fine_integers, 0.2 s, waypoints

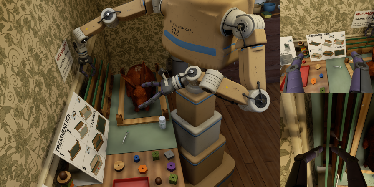R 459 -534 194, 0 0 -100, -83 55 0, 22, tips 0 -20 146, 0 19 146. L 443 101 377, 71 -60 -37, -65 -76 0, 126, tips 0 75 146, 0 -74 147. Base. Camera 838 766 984, -40 -69 -61, -81 57 -12
45853,-53446,19445,-14859,27665,-38,2191,0,-1959,14630,0,1892,14647,44279,10052,37675,21817,-8001,14765,12610,0,7454,14603,0,-7402,14657,0,0,0

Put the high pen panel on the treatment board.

45762,-53370,17720,-14879,27657,-41,1199,0,-1359,14630,0,1455,14641,44296,10049,37654,21818,-7999,14761,12610,0,7455,14602,0,-7402,14657,2,-3,0
